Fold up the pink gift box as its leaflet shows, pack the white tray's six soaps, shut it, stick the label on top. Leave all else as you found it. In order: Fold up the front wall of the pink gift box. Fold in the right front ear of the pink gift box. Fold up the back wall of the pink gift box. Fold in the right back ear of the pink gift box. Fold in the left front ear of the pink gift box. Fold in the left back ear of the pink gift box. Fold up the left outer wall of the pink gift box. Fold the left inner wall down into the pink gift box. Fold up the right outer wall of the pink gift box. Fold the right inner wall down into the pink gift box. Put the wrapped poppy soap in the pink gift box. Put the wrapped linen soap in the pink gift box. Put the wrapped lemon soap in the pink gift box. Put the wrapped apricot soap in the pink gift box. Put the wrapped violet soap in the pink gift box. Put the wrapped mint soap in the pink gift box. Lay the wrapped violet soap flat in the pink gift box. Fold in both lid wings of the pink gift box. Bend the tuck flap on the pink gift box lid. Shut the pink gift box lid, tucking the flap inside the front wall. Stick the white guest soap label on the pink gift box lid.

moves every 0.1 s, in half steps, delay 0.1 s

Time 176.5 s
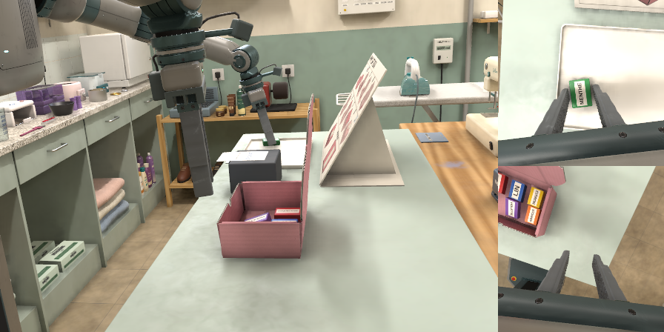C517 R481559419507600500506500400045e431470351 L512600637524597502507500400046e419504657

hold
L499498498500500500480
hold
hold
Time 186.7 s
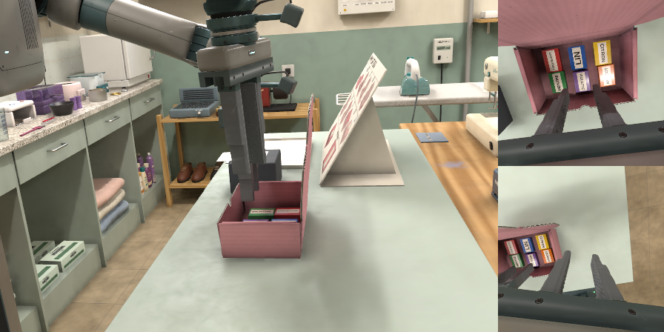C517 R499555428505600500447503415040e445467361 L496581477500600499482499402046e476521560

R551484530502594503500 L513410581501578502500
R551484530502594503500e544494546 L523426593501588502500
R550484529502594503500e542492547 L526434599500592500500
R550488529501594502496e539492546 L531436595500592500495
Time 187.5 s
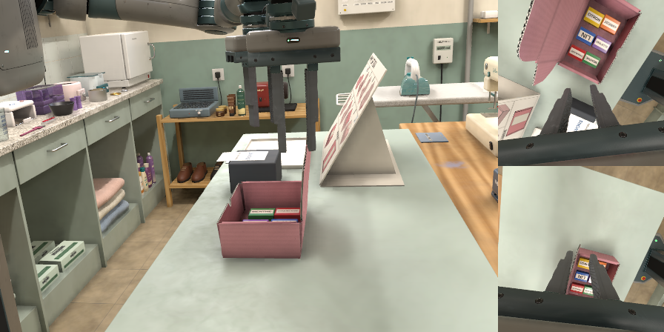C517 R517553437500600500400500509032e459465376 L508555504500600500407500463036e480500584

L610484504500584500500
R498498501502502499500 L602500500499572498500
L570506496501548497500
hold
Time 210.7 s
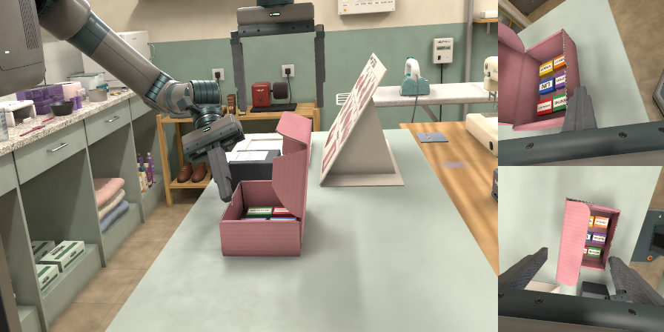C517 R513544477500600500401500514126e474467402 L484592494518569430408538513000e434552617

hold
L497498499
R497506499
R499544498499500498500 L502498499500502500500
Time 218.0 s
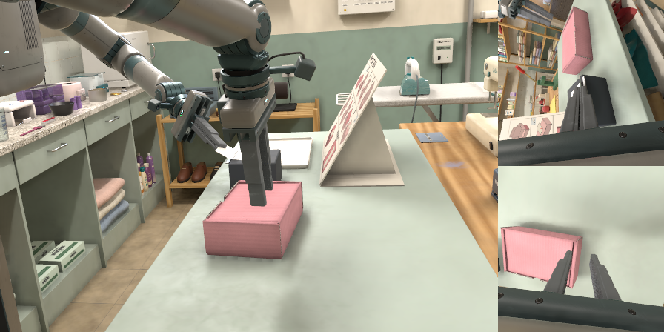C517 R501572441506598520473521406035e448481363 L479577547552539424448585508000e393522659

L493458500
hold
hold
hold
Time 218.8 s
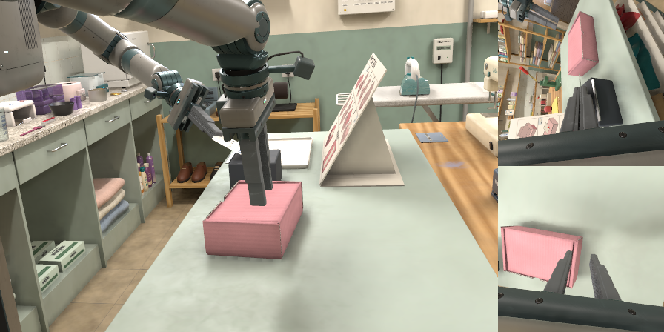C517 R501572441506598520473521406035e448481363 L478571547552539424448585508000e391519660

L516432432502506499500e528558469
L531434391500506500500e556602438
L543464369500506500500e581630410
L551488355500506500500e596638384
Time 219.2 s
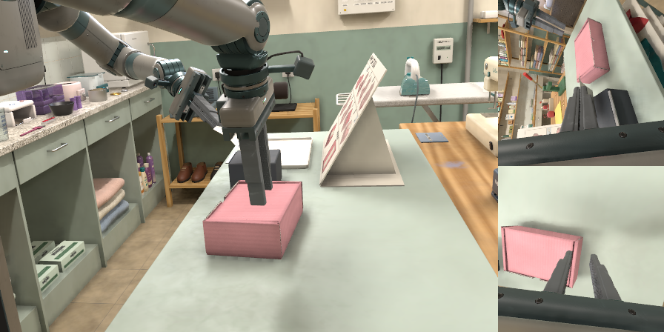C517 R501572441506598520473521406035e448481363 L482562535550540423448585510000e395527656

L555498351500508500500e604626370
L555500351500508500500
L551500351500506500500
L540502348500506500500
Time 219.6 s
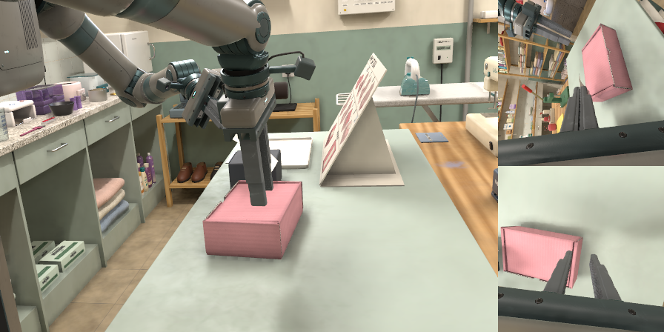C517 R502572441506598520473521406035e448481363 L492562509546539421448585512000e412550635

L526504347500506500500
L496508349502506499500e552564357
L472512359502506499500e525560366
L468508403
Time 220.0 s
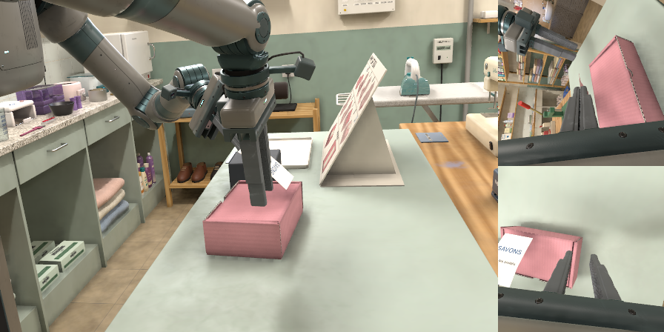C517 R502572441506598520473521406035e448481363 L495564482543540419449585514000e426562610

L479502452
hold
hold
hold
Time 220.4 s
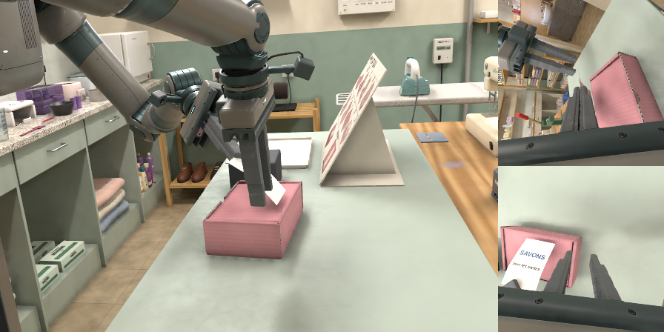C517 R501572441506598520473521406035e448481363 L492564473542540419449585515000e427567598

hold
hold
hold
L498500504
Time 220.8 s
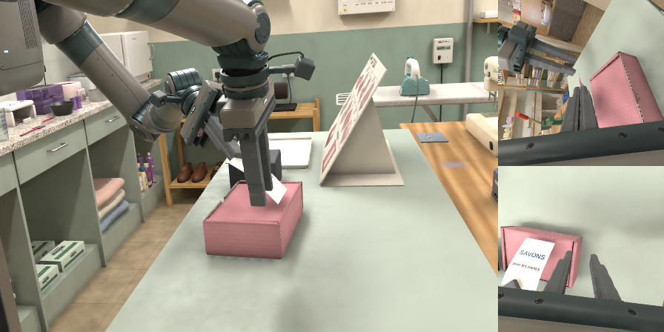C517 R501572441506598520473521406035e448481363 L492564473542540419449585515000e427567598

hold
hold
hold
L500512500
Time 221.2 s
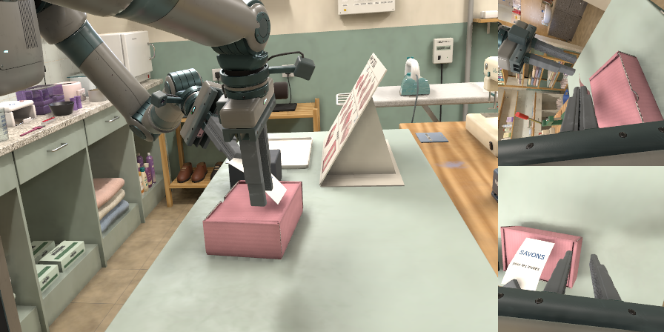C517 R501572441506598520473521406035e448481363 L492565473542540419449585515000e427567599

R500498507498500501500 L499524498
R506504538491500501500 L489538502
R516512574485500502500 L480542505
R524516600479500501500 L473546509
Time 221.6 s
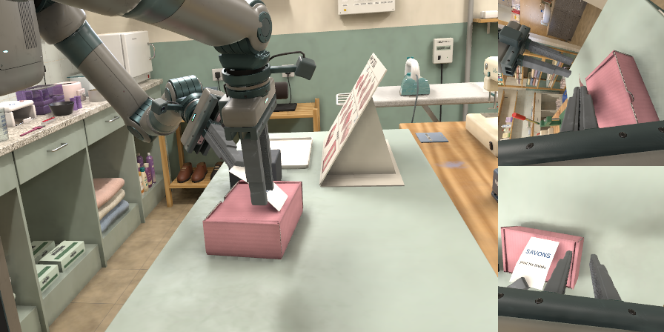C517 R503573446506598516473517405035e453481368 L491570473542540419449585515000e424568599

R525520608479500501500 L472548512
R523530601479500501500e584504622 L476548510
R514542587481500500500e571514619 L480544505
R509548562484500500500 L488530503e481506504
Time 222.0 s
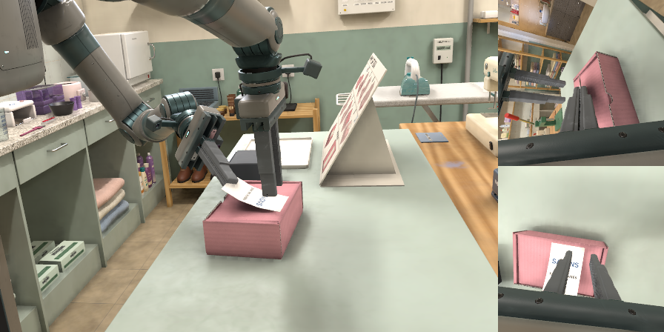C517 R507577462505600505473506404035e465481384 L487578474542540419449585515000e419570601

R503546540488500500500
R499540517493500500500
R498526508
R498514501 L497498499
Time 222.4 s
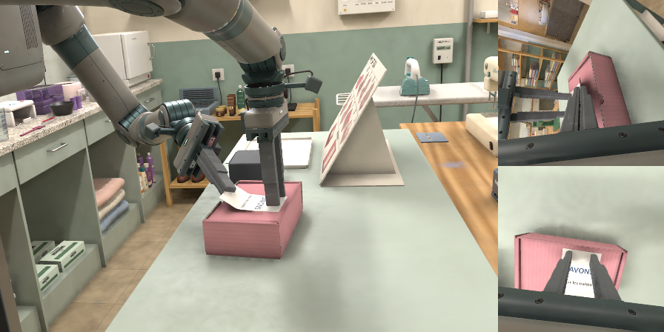C517 R508585469504600498473499404035e472486397 L487581474542540419449585515000e416571601

hold
hold
hold
hold
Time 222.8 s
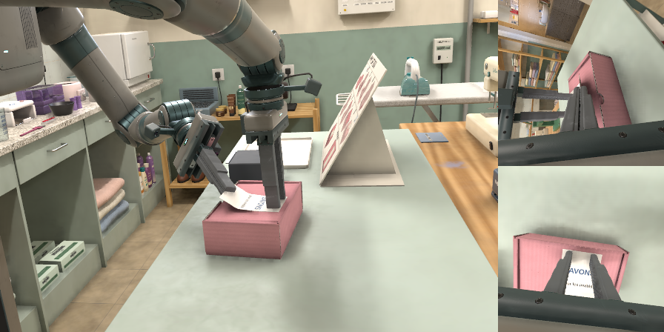C517 R508586469505600498473500404034e472486398 L487581474542540419449585515000e416571601

L497498499500500500514
L497498499500500500513
hold
hold
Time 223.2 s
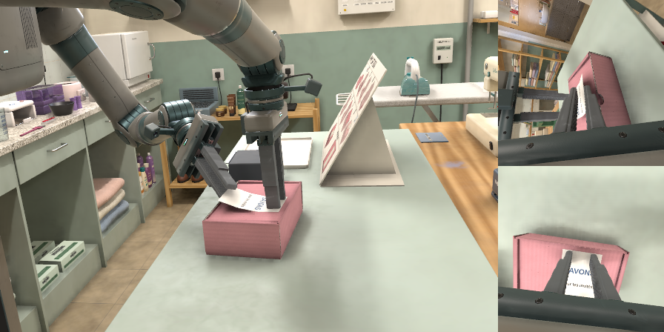C517 R508586469505600498473500404034e472487398 L486581474542540419449585515013e416571601

hold
L498498501
L492490514
L479476536
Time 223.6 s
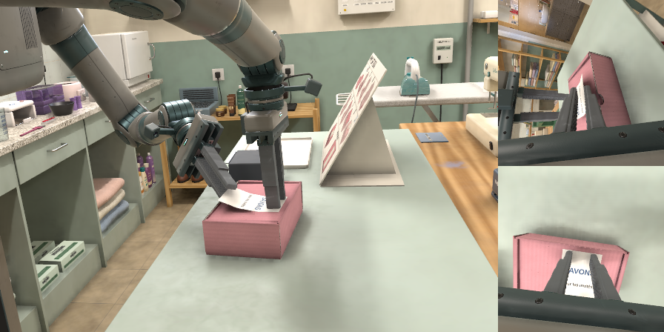C517 R508586469505600499473500404034e472487398 L486581474542540419449585515013e416571601

L462484546504500514495
L445514537509502539500
L445546514515502556492
L460564491517502564500
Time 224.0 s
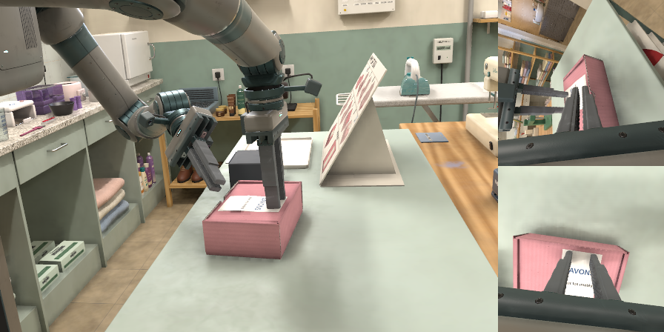C517 R508586469505600498473500404034e472487398 L480581481537547420439577518000e415569607

L481562479518500557500
L498548478516500546500
R492504502 L505532485511500531500
R484504505 L506516494506500518500
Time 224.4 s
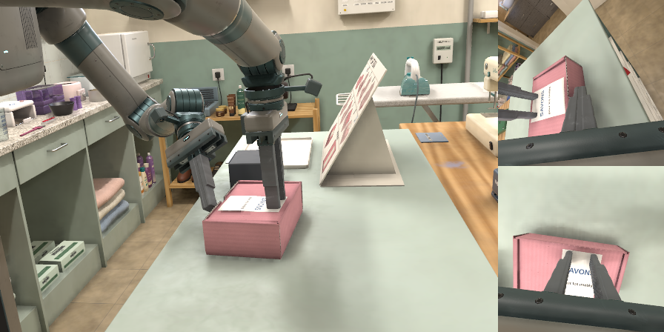C517 R508586469504600499473500404034e472487398 L477591478518564425418552524000e424567602

R470506508
R454506513 L498498501
R444508515e501500502
R436508517
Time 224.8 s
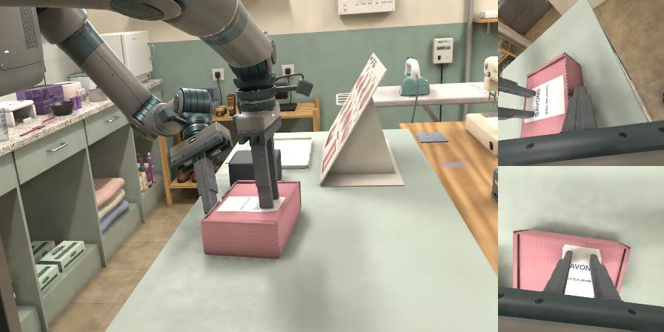C517 R503586470506600498473500404034e472486397 L477592478515566426415547525000e427566600

R431508518
R431508518
R436508517
R441508514
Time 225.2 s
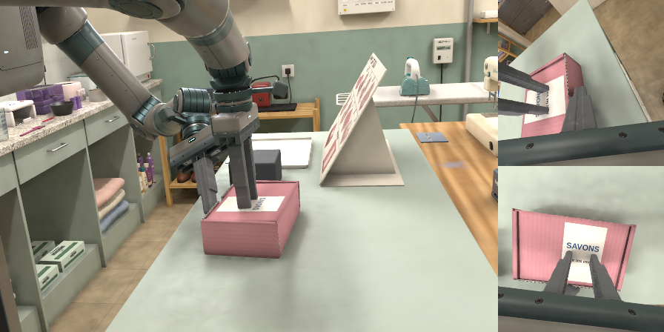C517 R494586473506600498473500404034e472486398 L477592478515566426415547525000e427567600

R459508510
R474508506
R486500504 L498494504
R489488502 L494490513
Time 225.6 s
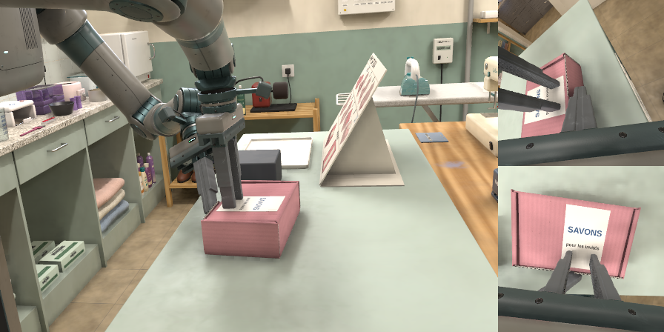C517 R487587475505600498473500404035e472487398 L477592478515566426415547525000e427566600

R494480501 L491488517
L492490514
L492494507e494502501
hold
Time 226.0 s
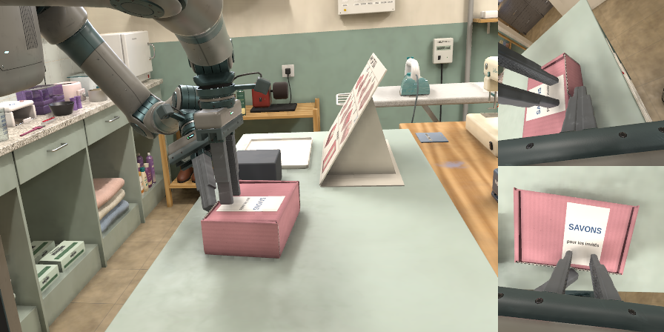C517 R487584475505600498473500404035e473486398 L476590480515566426415547524000e426566602

R499498498 L497500499
hold
R498472492502500496500 L505474516503498501500
R497428479507502491500 L513428546509496504500
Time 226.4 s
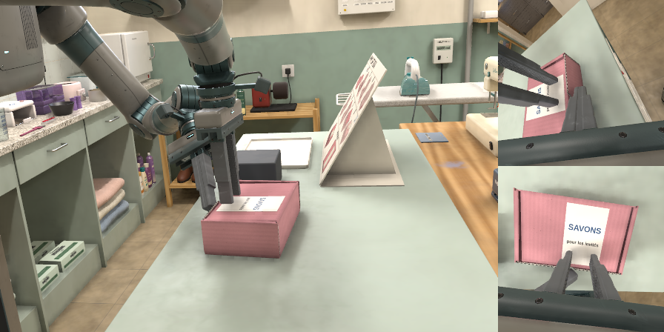C517 R487584475505600498473500404035e472486398 L476591480515566426415547524000e426566602

R494398450512502488519 L530392578515494505500
R488400417513502487500e429438381 L546384601517494506500e553448531
R483416389513500487525 L559394614518494508540e569410561
R481428374512500486500 L567404621518494508540e567398570
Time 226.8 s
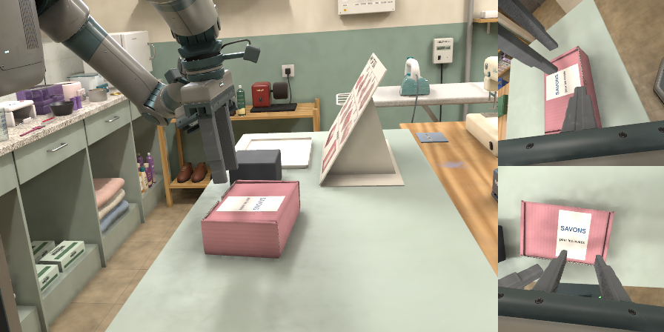C517 R485567462513599506472509404077e462475379 L483572496516573433413542525003e435556609

R482432369512500486523 L577408629520494507540e564386576
R483434370512502486500 L575412630518494508540
R483446394512502488500 L561428606516494507540
R488468437 L534456566509496504527
